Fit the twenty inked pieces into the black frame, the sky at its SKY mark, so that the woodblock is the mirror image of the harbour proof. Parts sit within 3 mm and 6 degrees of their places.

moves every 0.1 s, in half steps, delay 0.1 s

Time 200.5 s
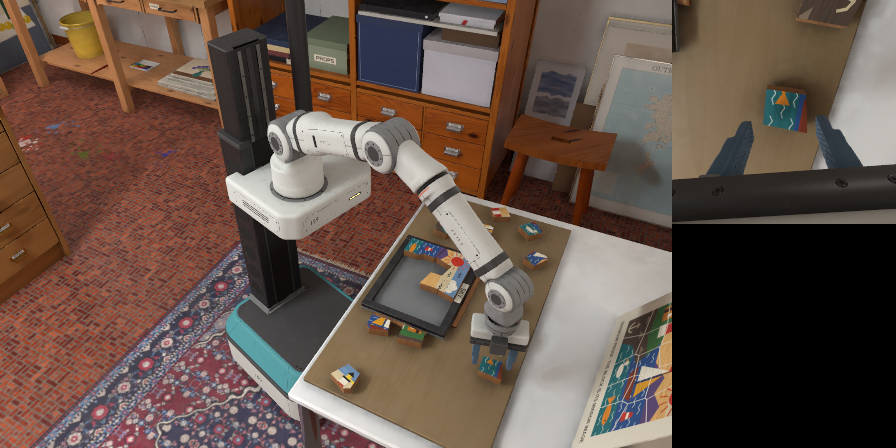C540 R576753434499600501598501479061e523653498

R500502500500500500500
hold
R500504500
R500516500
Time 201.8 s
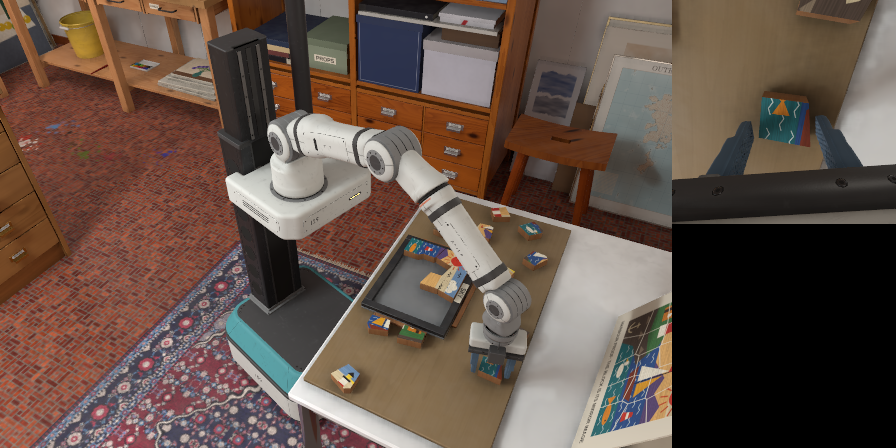C540 R576761434499600501598501478056e524658496

hold
hold
hold
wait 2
R499482502
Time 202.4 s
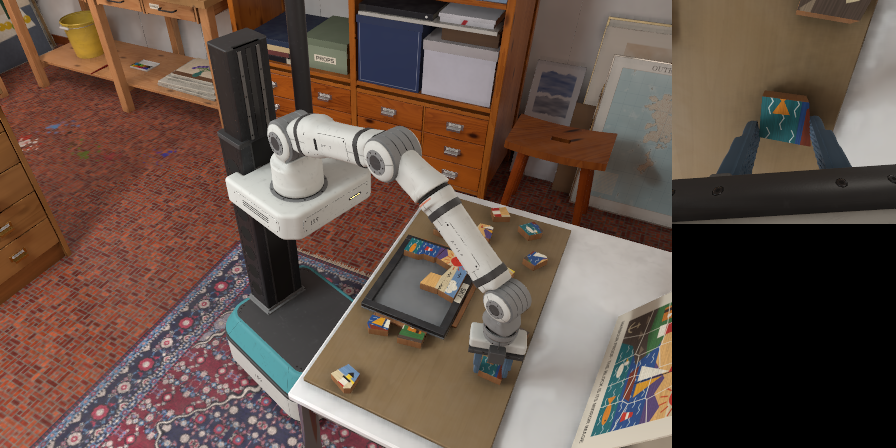C540 R576761434499600501598501478048e524658496

R499462502
R496444505
R492444514
R485462533
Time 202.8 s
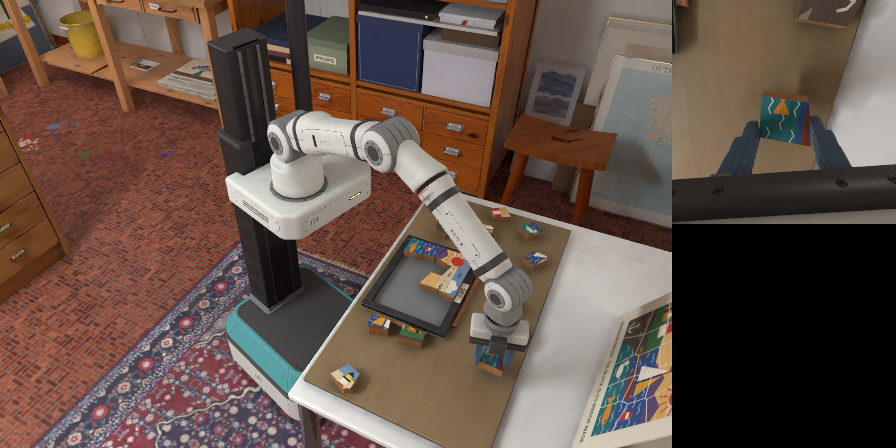C540 R575750435499600501598501478048e522650499

R475484555
R464498579
R457500596500502500500
R455500604
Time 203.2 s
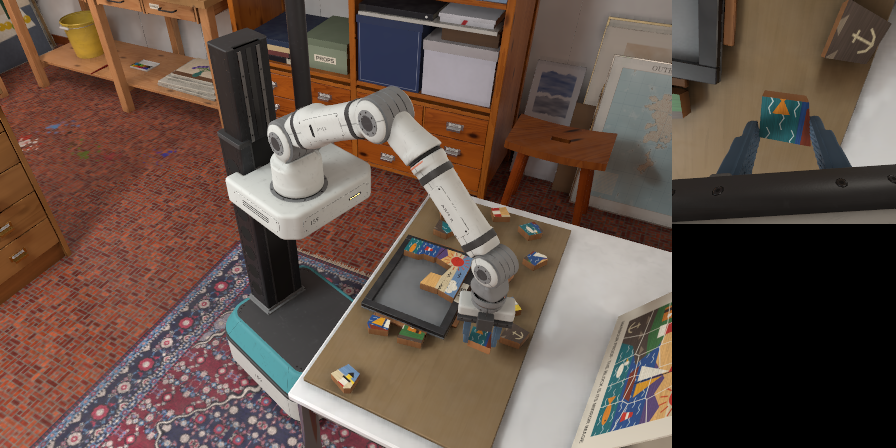C540 R568748451500600500597500477048e519635507

R453502603502502501500
R453504605502502501500
R453502605
R453502605500502500500
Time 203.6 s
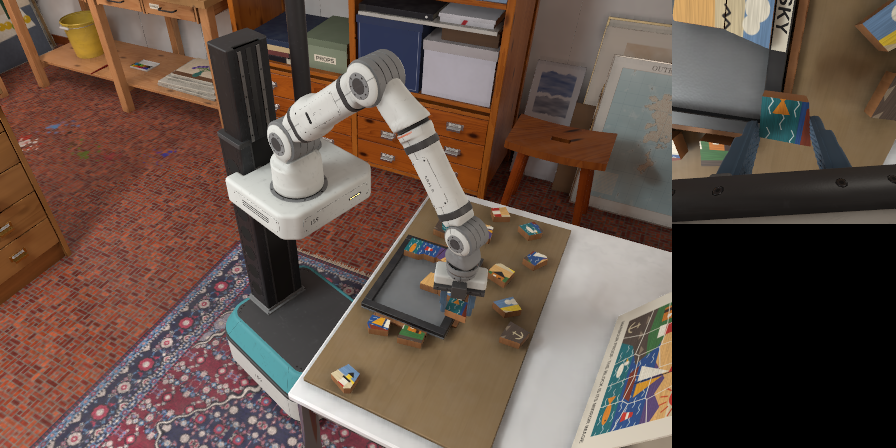C540 R557748476500600500597500476048e514621517

R453502605
R453504605501502502500
R453506605501502502500
R453510603502502501500
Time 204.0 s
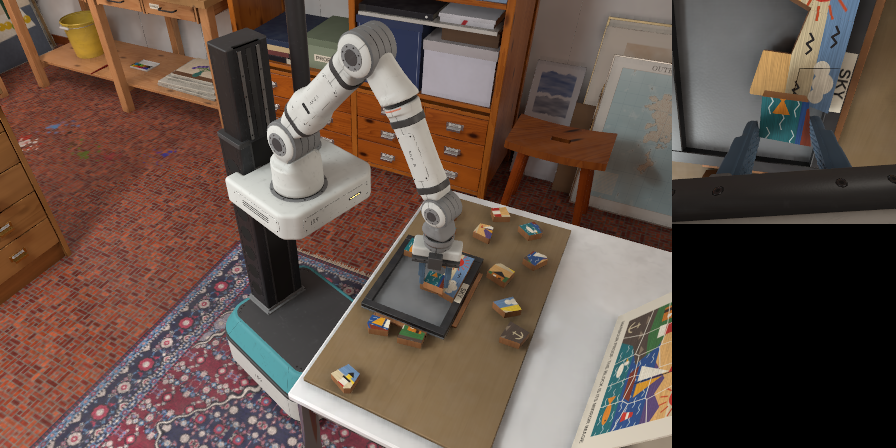C540 R548749495499600500597501475048e511612528

R454512601
R458512594500502500500
R463512581
R474510557502502501500
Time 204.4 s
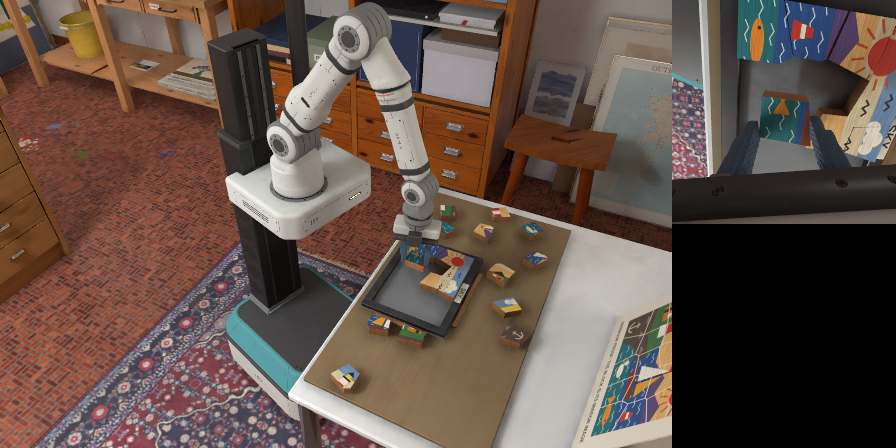C540 R539751515499600500596501474048e509607537

R484508535
R494506515
hold
hold
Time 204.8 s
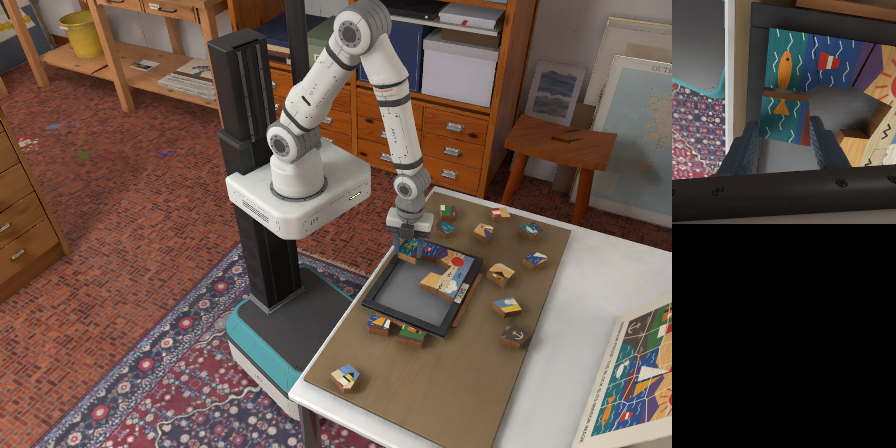C540 R537751520499600501596501473048e509607538

hold
R500506500
R500510500
R500518500
R500524500498500499500
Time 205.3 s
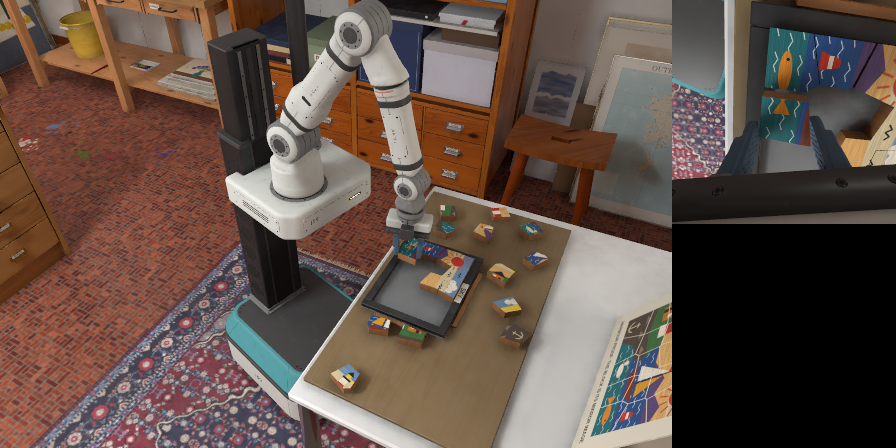C540 R537753520499600501596501473048e511608537

R500526500
R498524501
R498518501
R499514502
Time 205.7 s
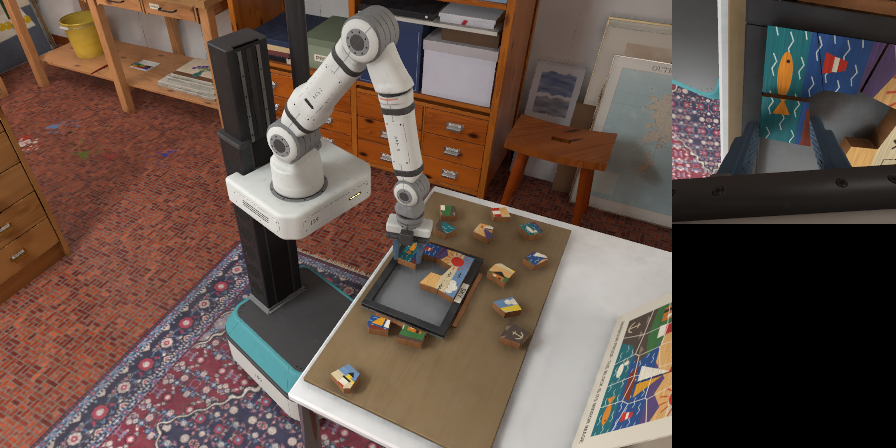C540 R537757520499600500596501473048e514611535

R500508500
hold
hold
hold
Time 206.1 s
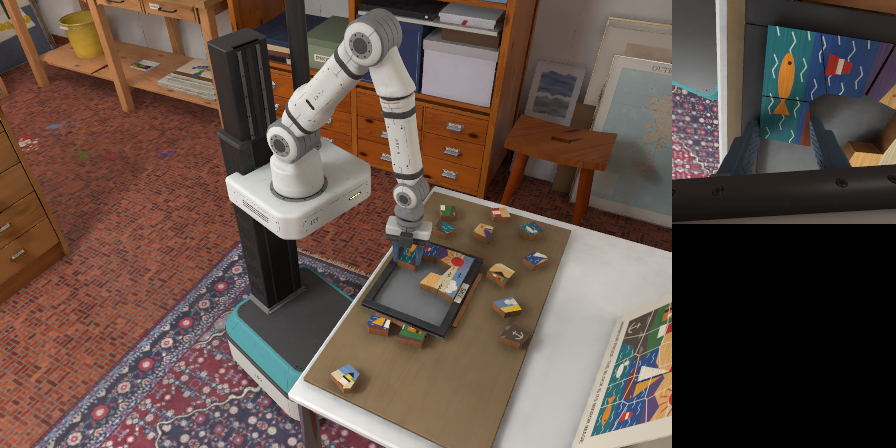C540 R537758520499600500596501473048e515611535

R500502500500500500510
R500502500500500500508
hold
hold
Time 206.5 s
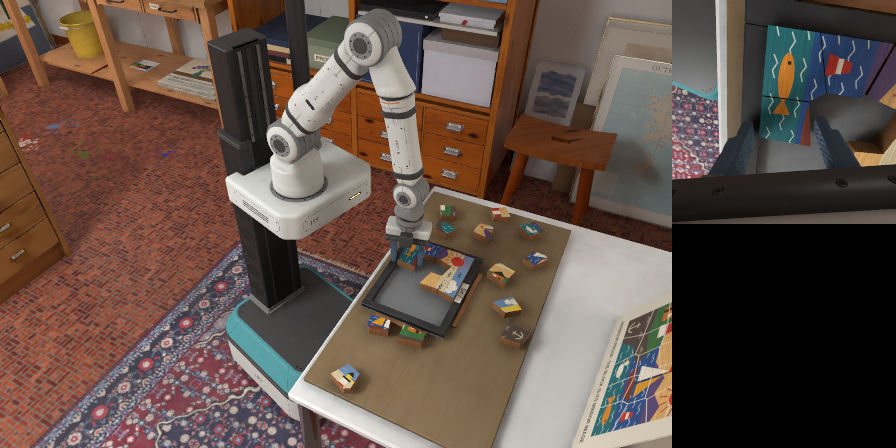C540 R537758520499600500596501473056e515611535

hold
hold
R500488500
R502472501
R509460505500498500500
